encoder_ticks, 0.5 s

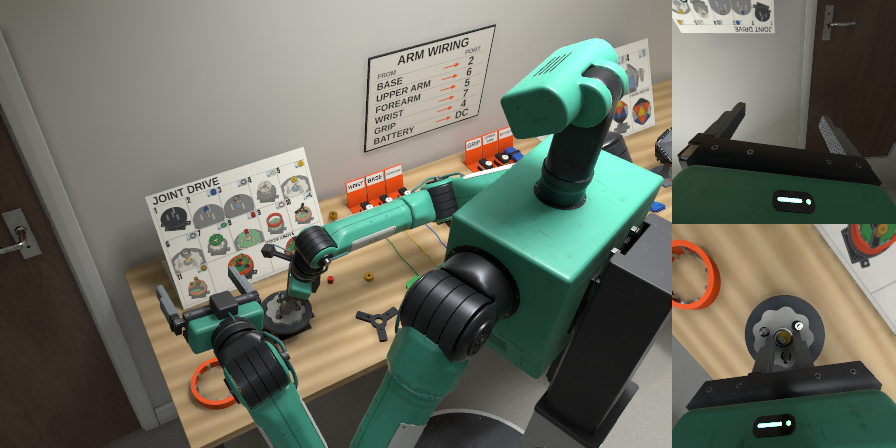R joints 51 -3 -77 85 -143 83 37, 513 201 881, 25 23 -94, 68 -73 0, 26. L joints -1 28 62 141 -100 78 -22, 401 469 1265, 97 -23 -7, 24 95 19, 110. Torso joints 721. Base. Camera -191 769 1996, 50 -52 -69, -72 -70 1
2625,2013,1174,3018,422,2991,2468,26,2038,2367,2749,3658,913,2935,1800,110,721,0,0,2048

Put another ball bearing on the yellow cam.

2649,2035,1194,3083,451,3041,2473,50,2038,2368,2749,3659,912,2935,1802,110,721,0,0,2048
